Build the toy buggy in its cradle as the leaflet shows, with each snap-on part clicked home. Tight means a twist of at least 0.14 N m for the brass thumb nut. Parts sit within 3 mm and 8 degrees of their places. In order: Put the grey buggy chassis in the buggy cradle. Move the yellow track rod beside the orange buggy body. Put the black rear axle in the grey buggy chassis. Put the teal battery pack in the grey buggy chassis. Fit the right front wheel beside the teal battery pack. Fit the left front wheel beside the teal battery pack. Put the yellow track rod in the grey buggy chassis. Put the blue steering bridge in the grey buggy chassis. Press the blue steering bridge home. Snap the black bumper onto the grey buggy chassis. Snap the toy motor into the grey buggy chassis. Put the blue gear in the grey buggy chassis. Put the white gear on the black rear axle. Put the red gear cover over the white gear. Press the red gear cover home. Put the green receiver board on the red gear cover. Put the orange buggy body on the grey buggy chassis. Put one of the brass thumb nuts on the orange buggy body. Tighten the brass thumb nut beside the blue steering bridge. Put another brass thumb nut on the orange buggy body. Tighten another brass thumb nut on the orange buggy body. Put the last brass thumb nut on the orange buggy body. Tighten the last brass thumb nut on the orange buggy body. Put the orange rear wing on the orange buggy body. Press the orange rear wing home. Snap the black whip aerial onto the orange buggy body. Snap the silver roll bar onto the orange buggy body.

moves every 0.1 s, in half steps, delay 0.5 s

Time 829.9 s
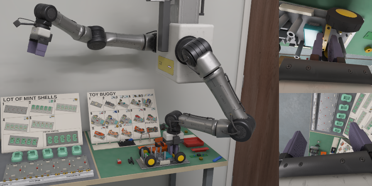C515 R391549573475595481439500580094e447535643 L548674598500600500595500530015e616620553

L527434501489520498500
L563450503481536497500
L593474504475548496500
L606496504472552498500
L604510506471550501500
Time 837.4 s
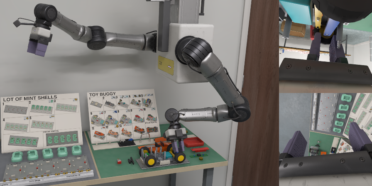C515 R391549573475595481439500580094e447535643 L556669590516583447596500529017e625612595

L488514518
L497514509
L500514500
L500516497
L502518496
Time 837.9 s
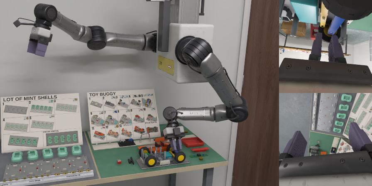C515 R391549573475595481439500580094e447535643 L552668593516583447596500529017e622614598

L502520496
L503518498
L502512499
L501506502
L501502502
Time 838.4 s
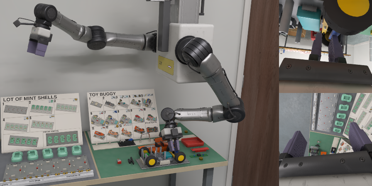C515 R391549573475595481439500580094e447535643 L551669594517583447596499529018e621615598

hold
L501502502
hold
hold
L501484502
L498464501
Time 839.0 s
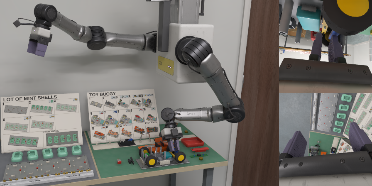C515 R391549573475595481439500580094e447535643 L551669594516583447596500529017e621615598

L484444499507500503500e504484534
L466436497513500505500e493486546
L434456497522502507500e460522516
L405482493527504508500e426556485
L390502489528504509500e407568475
L392510492530504508500e405558483
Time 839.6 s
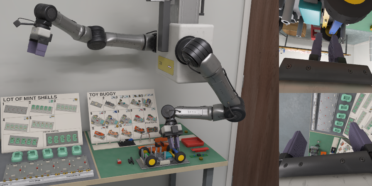C515 R391549573475595481439500580094e447535643 L550663594516584448596500529017e622613601

L396518494530504508500e405550483
L396524494530504508500e406542480
L397530492530504508500e408536474
L402532493530504508500e417530468
L426534495525502507500e440520473
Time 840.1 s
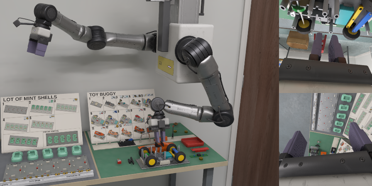C515 R391549573475595481439500580094e447535643 L524658593508596472597500526017e604624601

L454532498518502505500
L478522500
L491512501506500501500
L496506501
hold
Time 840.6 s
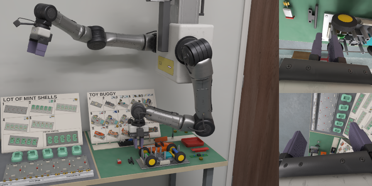C515 R391548573475595481439500580094e447535643 L501665591501600495597500523017e581633594

L500500500
hold
hold
L500518500
L500538500
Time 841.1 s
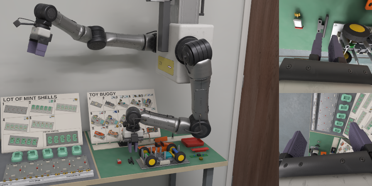C515 R391549573475595481439500580094e447535643 L498669591500600500597500523017e579634593

L500550500
L500550500
L500538500
L500524500
L500514500
hold
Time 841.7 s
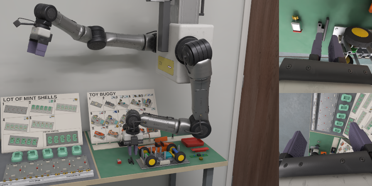C515 R391549573475595481439500580094e447535643 L498675591500600500597500523017e579634592

hold
L500502500
hold
hold
L500502500
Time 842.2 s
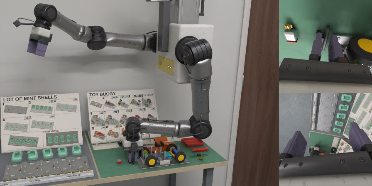C515 R391549573475595481439500580094e447535643 L498682591500600500597500523017e579634591

hold
L500502500500500500482
hold
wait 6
L503488500
L504462502
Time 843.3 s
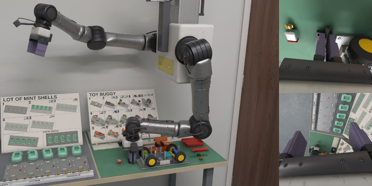C515 R391549573475595481439500580094e447535643 L497682591500600500597500523006e579634591

L514434502500498500500e510494515
L528416505e522490521
L550416509500498500500
L572430513
L590446513499496498500
L599462516
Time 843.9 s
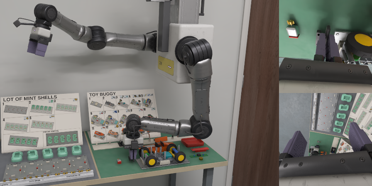C515 R391548573475595481439500580094e447535643 L500672591500600500597500524006e581634592

L603478518e605456507
L605490517500498500500
L606498516500496500500
L607506518
L605512517500498500500e606420484
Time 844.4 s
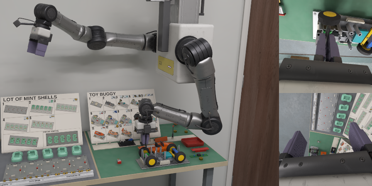C515 R391549573475595481439500580094e447535643 L518657595500600500597500526006e598628596

L603516518500496500500
L592518516
L571516511
L545512508e531472461
L523508506502500499500e513494459
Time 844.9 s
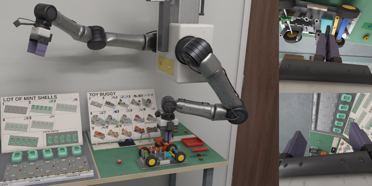C515 R391549573476595481439500580094e447535643 L549657600500600500596500528006e628611594

L510504500e503504469
Le498508477
hold
hold
hold
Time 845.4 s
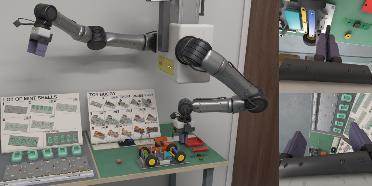C515 R391548573475595481439500580094e447535643 L563661602500600500596500529006e641598585

L500520503500496500500
L499538506500494500500
L498548504
L498550501
L500542500
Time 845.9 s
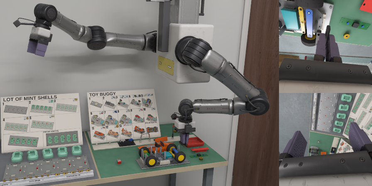C515 R391549573475595481439500580094e447535643 L563661602500600500596500529006e641599582

L502532499
L500522500
L500514500
L500506500
L500502500
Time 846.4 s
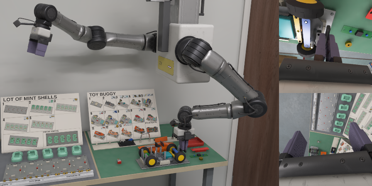C515 R391549573475595481439500580094e447535643 L563672603500600500595500531006e638603582

hold
hold
L500504500
L500510500
L500512500
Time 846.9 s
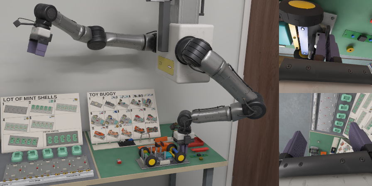C515 R391549573475595481439500580094e447535643 L563676603500600500595500531006e637604582

L500514500
L500520500
L500522500
L500522500
hold
L500514500
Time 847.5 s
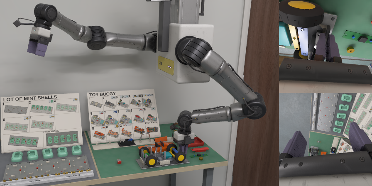C515 R391549573475595481439500580094e447535643 L563676603500600500595500532006e637604581

L500508500
L500504500
hold
L500502500500500500500
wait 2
L500502500500500500510
L500502500500500500507
